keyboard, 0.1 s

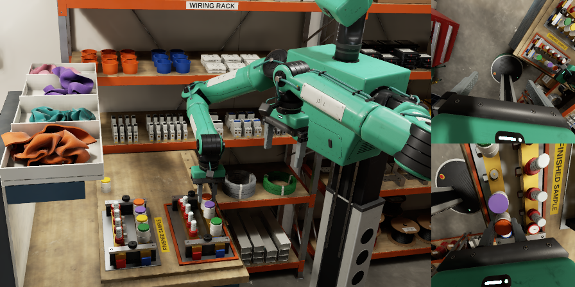R 23 929 1506, 0 100 0, -97 0 -23, 37. L 208 574 1171, 0 100 0, -56 0 83, 110. Base. Camera 1039, 3 43 90, 100 -6 0

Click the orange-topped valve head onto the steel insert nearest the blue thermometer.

R> f3 x10
